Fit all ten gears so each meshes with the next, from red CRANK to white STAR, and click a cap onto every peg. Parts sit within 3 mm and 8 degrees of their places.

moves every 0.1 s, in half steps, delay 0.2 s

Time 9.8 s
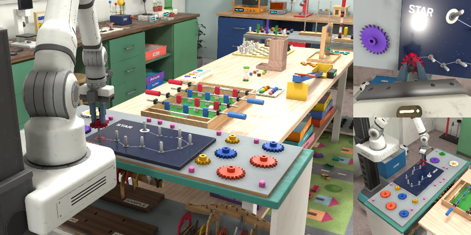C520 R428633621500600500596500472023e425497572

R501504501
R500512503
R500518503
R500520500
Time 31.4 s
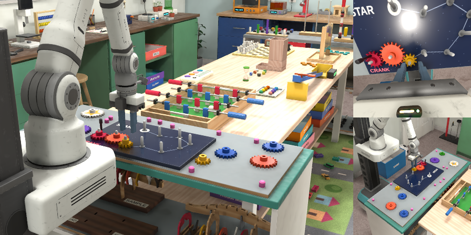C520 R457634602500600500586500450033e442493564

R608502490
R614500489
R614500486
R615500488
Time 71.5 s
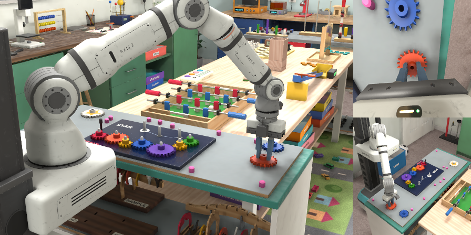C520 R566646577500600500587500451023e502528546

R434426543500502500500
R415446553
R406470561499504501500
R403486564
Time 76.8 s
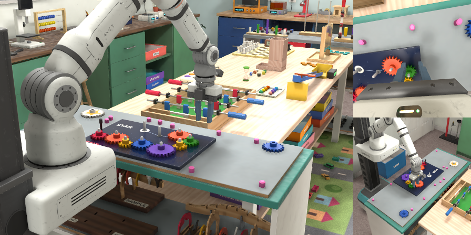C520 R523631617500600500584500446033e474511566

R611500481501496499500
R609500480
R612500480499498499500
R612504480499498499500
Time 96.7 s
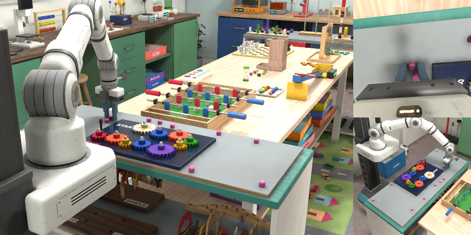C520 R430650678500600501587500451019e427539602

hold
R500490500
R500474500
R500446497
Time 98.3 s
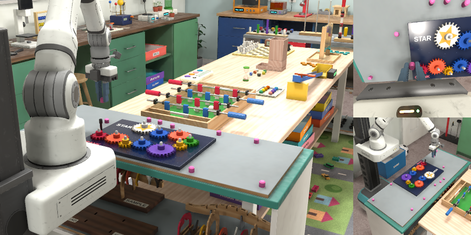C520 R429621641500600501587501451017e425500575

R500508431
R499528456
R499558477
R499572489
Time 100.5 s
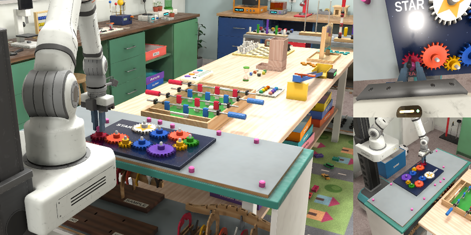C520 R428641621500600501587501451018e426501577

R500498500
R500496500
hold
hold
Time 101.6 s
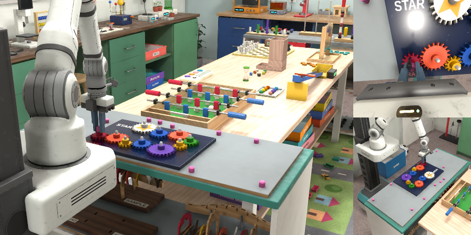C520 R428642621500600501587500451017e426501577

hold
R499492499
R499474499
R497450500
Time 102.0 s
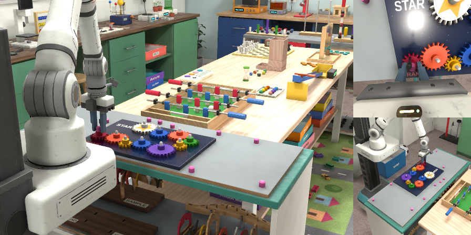C520 R428641621500600501587500451027e426501577

R496426502
R488422505
R475444510
R454474518
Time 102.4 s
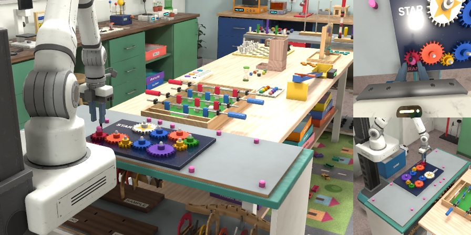C520 R427630622500600501587500451027e425496571

R425492530
R403498537
R390500542
R386502543499500501500
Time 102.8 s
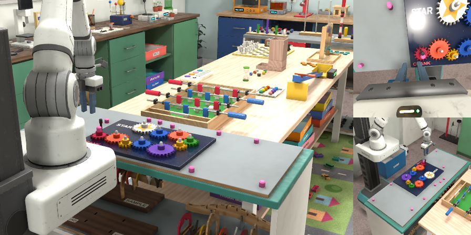C520 R416625626500600501587500451027e420493568

R385500545
R386500543
R386502543
R389508543
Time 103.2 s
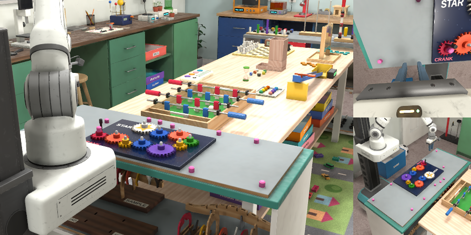C520 R394625635500600500587500451027e409498572

R391522544
R402544538
R421570529
R447580520
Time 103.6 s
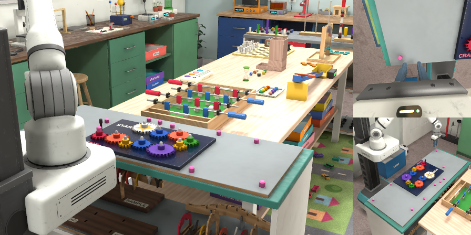C520 R369629645500600500587500451027e394510580

R474568511
R492546503
R499524499
hold
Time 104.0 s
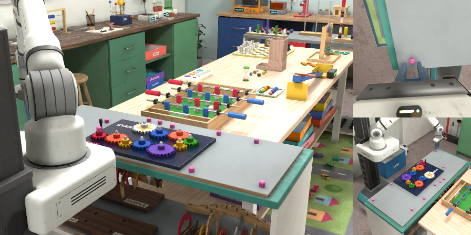C520 R362643648500600500587500451027e388520586

R500502500
hold
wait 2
R501512499
R501524499
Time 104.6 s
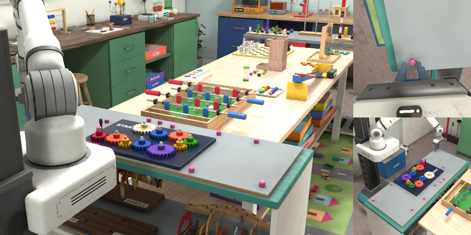C520 R362644648500600500587500451027e388521587

R503532500
R501530501
R500518500
hold
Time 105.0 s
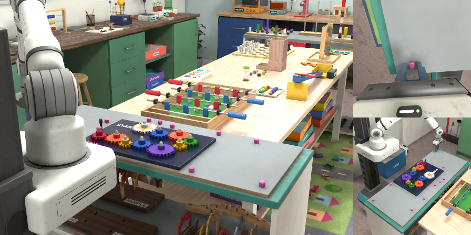C520 R362649648500600500587500451027e388523588

R500500500
hold
hold
R500500500500500500473
hold
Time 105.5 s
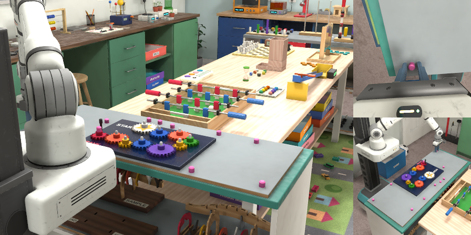C520 R362650648500600500587500451027e388525589

hold
hold
hold
hold
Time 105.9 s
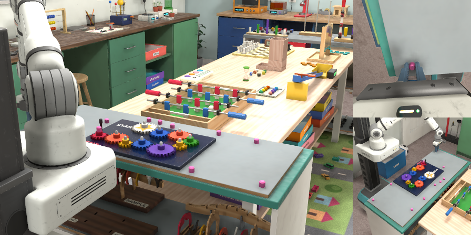C520 R362650648500600500587500451017e388525589

R500490500
R501472499
R510444495
R524416492
R546406485
R571416475
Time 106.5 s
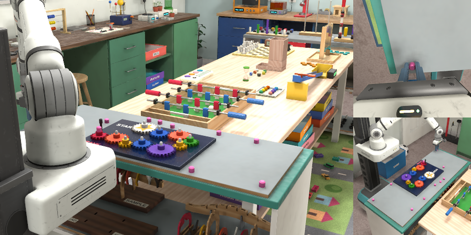C520 R363645648500600500587501451017e389521587

R593440465
R605464460
R612484458
R614496457
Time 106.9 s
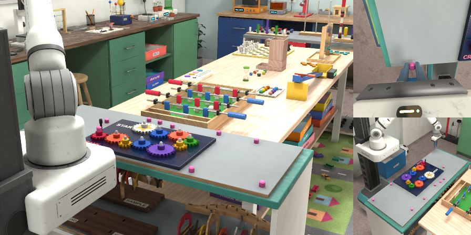C520 R376629643499600501587501451017e398507579

R614498457
R614498457
R615500458
R615500458
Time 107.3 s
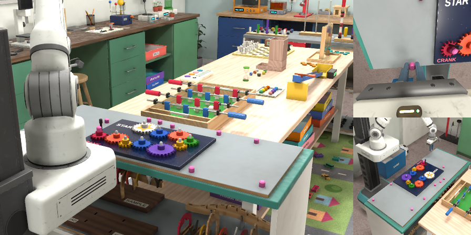C520 R398627634499600500587501451017e410499573

R614500457
R614502457
R611512457
R605526460
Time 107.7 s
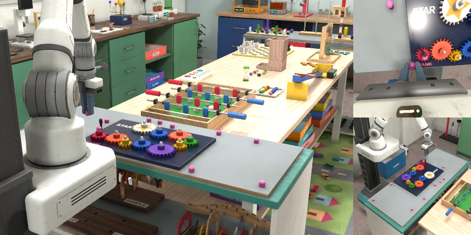C520 R424627624499600500587501451017e425494568

R583536470
R549540482
R521532492
R505518497
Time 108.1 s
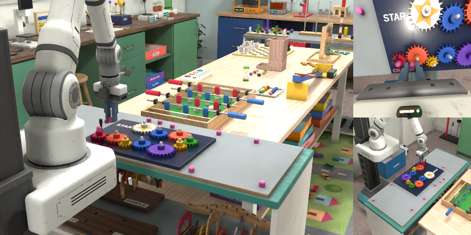C520 R442631617499600500587501451017e433495568

hold
R500502500
hold
hold
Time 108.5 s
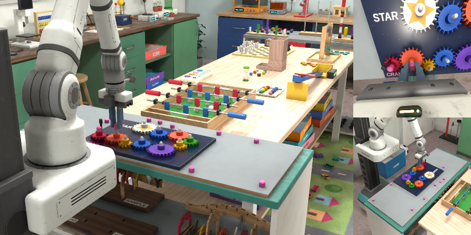C520 R444636616500600500587500451017e435497571

hold
R499504501
R499510501
R499516501
R499522499
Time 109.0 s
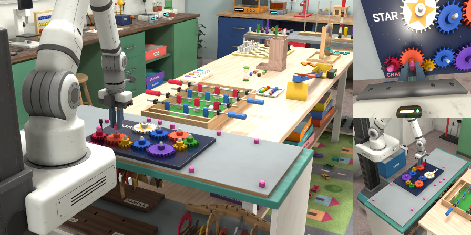C520 R444636616500600500587500451017e435497571

R499526499
R500528500
R500526500
R500530500
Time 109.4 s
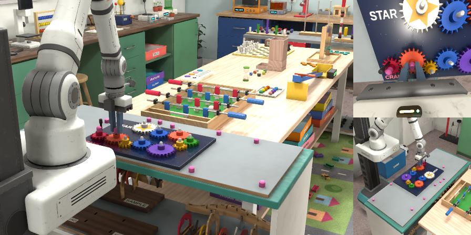C520 R444640616500600500587500451017e436500574

hold
R499526499
R499512499
R499500499
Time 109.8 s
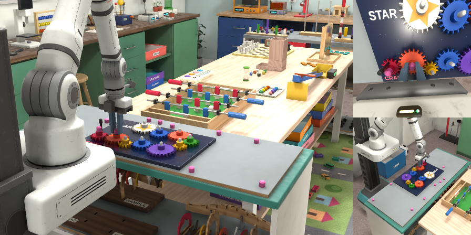C520 R444641616500600501587501451017e436500575

R499496499
hold
hold
R500500500
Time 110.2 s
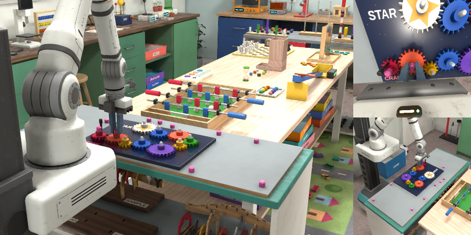C520 R444641616500600500587500451017e436500574

hold
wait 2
R500500500500500500510
hold
hold
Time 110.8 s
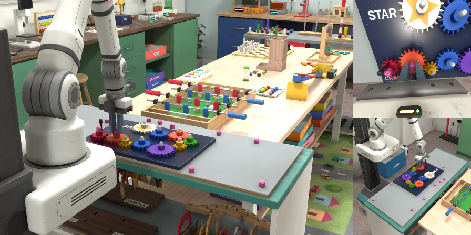C520 R444641616500600500587500451017e436500574

hold
R500498500
R500486500
R500470500
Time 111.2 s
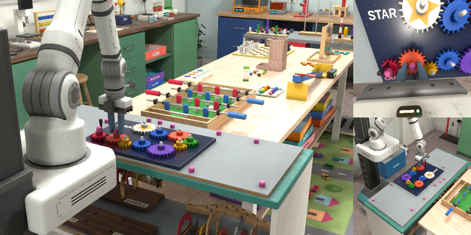C520 R444641616500600500587500451027e436500574

R497448503
R496436510
R491448525
R487472539
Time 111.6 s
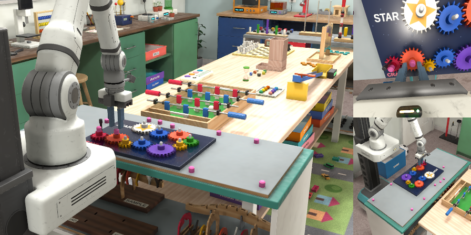C520 R444632617500600500587500451027e434495568

R480492565
R474500586
R466502601
R465502605
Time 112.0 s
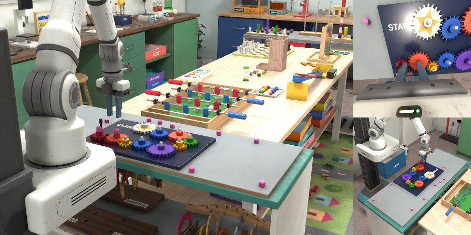C520 R441628626500600500587500451027e432496569

R465500605
R466502604
R466512604
R468524602
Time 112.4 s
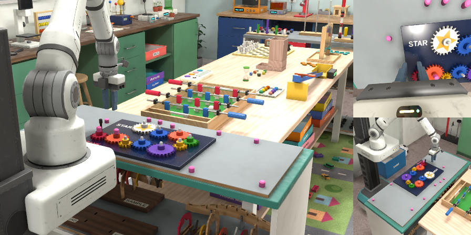C520 R435629647500600500587500451027e429504580

R471544587
R477562568
R485562540
R494548519
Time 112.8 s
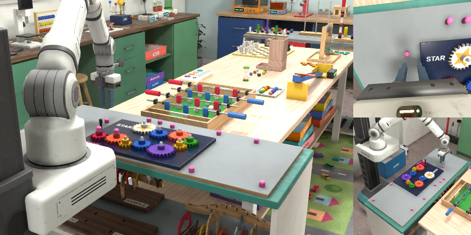C520 R429635666500600499587500451027e426518591

R499526504
R501512499
hold
R500502500
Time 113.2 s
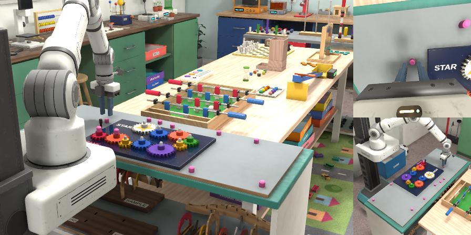C520 R427643670500600500587500451027e425528597

hold
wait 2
R500512497
R500524497
R500534497
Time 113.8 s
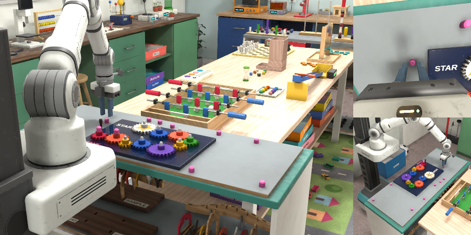C520 R427644670500600500587500451027e425528597

R500530500
R500520500
R500506500
hold
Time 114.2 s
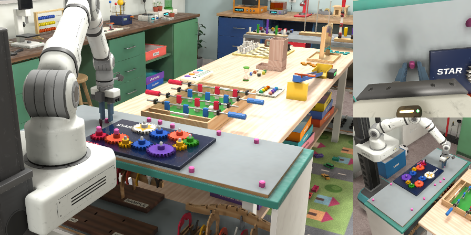C520 R427649670500600500587500451027e425531599

hold
hold
R500500500500500500473
hold
hold
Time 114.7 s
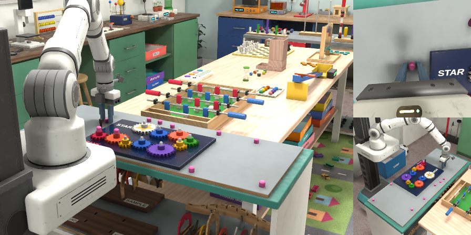C520 R427650670500600500587500451027e425532599

hold
hold
hold
R500492500
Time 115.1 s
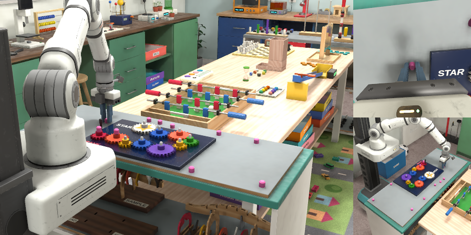C520 R427650670500600500587500451017e425532599

R501478499
R505454488
R510430474
R519424452
R529434429
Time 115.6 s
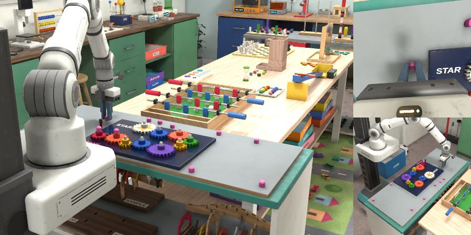C520 R428646669500600500587500451017e425529598

R536456412
R540474401
R541488397
R542494396
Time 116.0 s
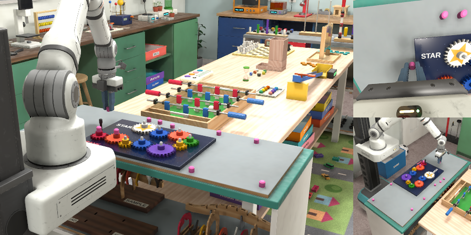C520 R433633656500600501587501451017e428513587

R541498397
R541500397
R542500398
R542500398
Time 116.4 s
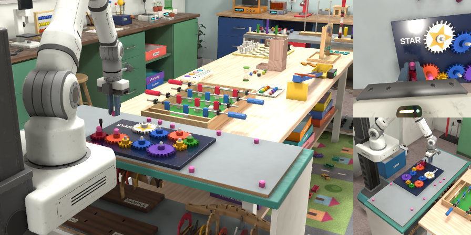C520 R441632633500600501587501451017e433500575

R541502400
R537508404
R531512423
R521518446
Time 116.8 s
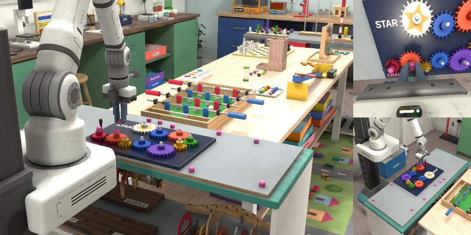C520 R449632615499600501587501451017e437495568

R511516472
R504510490
R501504499
hold
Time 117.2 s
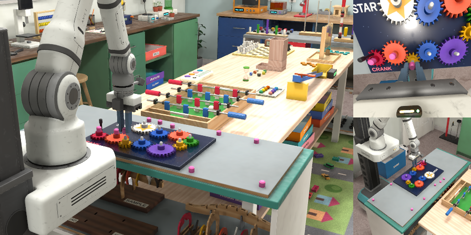C520 R453635603500600500587500451017e441494565

hold
hold
R499506499
R497512500
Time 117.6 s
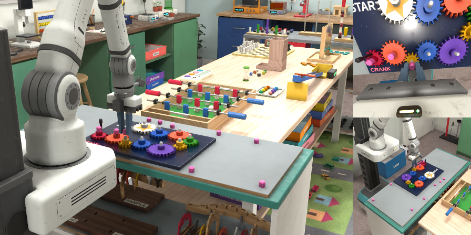C520 R453636603500600500587500451017e441494565

R497518500
R500522500
R501526499
R500530500
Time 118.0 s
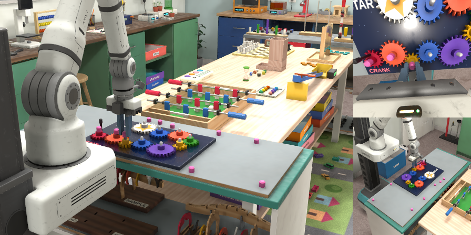C520 R453639603500600500587500451017e441495567

R500526500
R499530499
R499530499
R499524499
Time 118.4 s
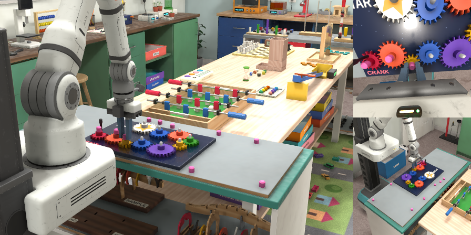C520 R453641603500600501587500451018e442497569

R499510499
R500498500
R500496500500500500500
hold
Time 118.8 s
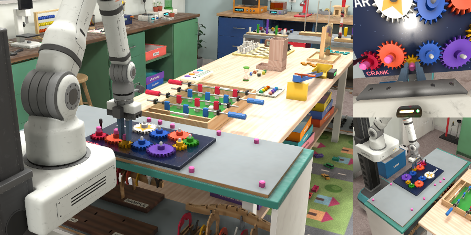C520 R453642603500600500587500451017e442498569

hold
R500496500500500500510
hold
hold
hold
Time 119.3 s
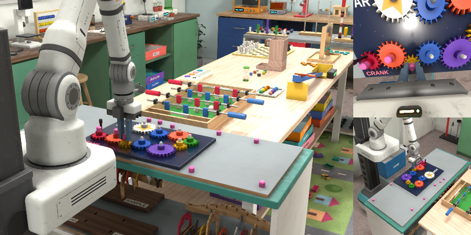C520 R453642603500600500587500451018e442497569

R500496500
R500482500
R502462504
R506436524
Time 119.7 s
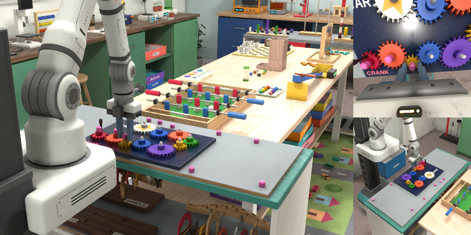C520 R453641603500600500587500451027e442497569

R510422549
R516438581
R520466604
R525490616
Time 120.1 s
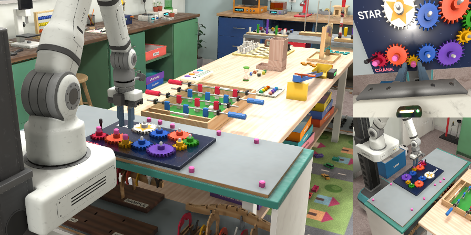C520 R454630608500600501587500451027e439492562

R525498619
R525500619
R525500619
R525502619
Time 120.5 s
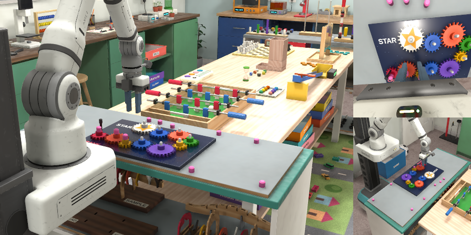C520 R460625632500600500587500451027e441500573

R524506618
R523518615
R522536608
R519562587
